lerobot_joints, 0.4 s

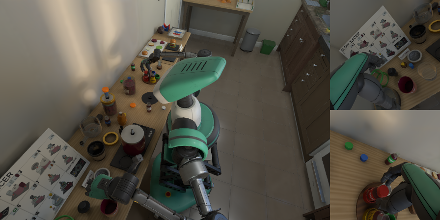R joints 93 125 -88 120 66 -55 44, 335 -589 96, -1 0 -100, 77 -64 0, 38, tips 15 20 124, 24 73 126, 7 73 125, -10 41 60, -22 40 55. L joints 108 112 -62 126 111 -82 -2, 345 391 283, 0 0 -100, -94 34 0, 96, tips 15 12 123, 21 -106 124, 4 -106 125, -13 -107 122, -28 -104 102. Torso joints 192. Base. Camera 165 606 996, 0 -66 -75, -100 -6 6
{"right_j1.pos": 93.4, "right_j2.pos": 124.7, "right_j3.pos": -88.3, "right_j4.pos": 120.2, "right_j5.pos": 66.3, "right_j6.pos": -55.4, "right_j7.pos": 44.3, "right_grip.pos": 39, "right_thumb_x.pos": 14.7, "right_thumb_y.pos": 20.3, "right_thumb_z.pos": 124.4, "right_index_x.pos": 23.9, "right_index_y.pos": 73.4, "right_index_z.pos": 125.8, "right_middle_x.pos": 6.6, "right_middle_y.pos": 73.0, "right_middle_z.pos": 125.4, "right_ring_x.pos": -10.2, "right_ring_y.pos": 41.0, "right_ring_z.pos": 60.4, "right_little_x.pos": -21.7, "right_little_y.pos": 40.1, "right_little_z.pos": 55.3, "left_j1.pos": 108.2, "left_j2.pos": 112.4, "left_j3.pos": -62.0, "left_j4.pos": 125.9, "left_j5.pos": 110.9, "left_j6.pos": -82.2, "left_j7.pos": -1.5, "left_grip.pos": 100, "left_thumb_x.pos": 15.1, "left_thumb_y.pos": 12.1, "left_thumb_z.pos": 123.0, "left_index_x.pos": 21.1, "left_index_y.pos": -105.7, "left_index_z.pos": 124.2, "left_middle_x.pos": 3.7, "left_middle_y.pos": -105.8, "left_middle_z.pos": 125.3, "left_ring_x.pos": -12.5, "left_ring_y.pos": -106.9, "left_ring_z.pos": 121.6, "left_little_x.pos": -28.1, "left_little_y.pos": -104.4, "left_little_z.pos": 102.2, "t1.pos": 192.5, "forward.pos": 0.0, "left.pos": 0.0, "turn_left.pos": 0.0}

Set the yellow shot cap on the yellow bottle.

{"right_j1.pos": 93.5, "right_j2.pos": 124.8, "right_j3.pos": -87.2, "right_j4.pos": 120.2, "right_j5.pos": 67.2, "right_j6.pos": -56.3, "right_j7.pos": 43.7, "right_grip.pos": 40, "right_thumb_x.pos": 14.9, "right_thumb_y.pos": 20.5, "right_thumb_z.pos": 124.4, "right_index_x.pos": 23.9, "right_index_y.pos": 72.7, "right_index_z.pos": 125.8, "right_middle_x.pos": 6.6, "right_middle_y.pos": 73.1, "right_middle_z.pos": 125.4, "right_ring_x.pos": -10.1, "right_ring_y.pos": 40.4, "right_ring_z.pos": 66.1, "right_little_x.pos": -20.9, "right_little_y.pos": 38.6, "right_little_z.pos": 58.9, "left_j1.pos": 108.2, "left_j2.pos": 112.4, "left_j3.pos": -62.0, "left_j4.pos": 125.9, "left_j5.pos": 110.9, "left_j6.pos": -82.2, "left_j7.pos": -1.5, "left_grip.pos": 100, "left_thumb_x.pos": 15.1, "left_thumb_y.pos": 12.0, "left_thumb_z.pos": 123.1, "left_index_x.pos": 21.1, "left_index_y.pos": -105.7, "left_index_z.pos": 124.2, "left_middle_x.pos": 3.6, "left_middle_y.pos": -106.1, "left_middle_z.pos": 125.7, "left_ring_x.pos": -12.5, "left_ring_y.pos": -106.9, "left_ring_z.pos": 121.6, "left_little_x.pos": -28.1, "left_little_y.pos": -104.4, "left_little_z.pos": 102.2, "t1.pos": 192.5, "forward.pos": 0.1, "left.pos": 0.0, "turn_left.pos": 0.0}
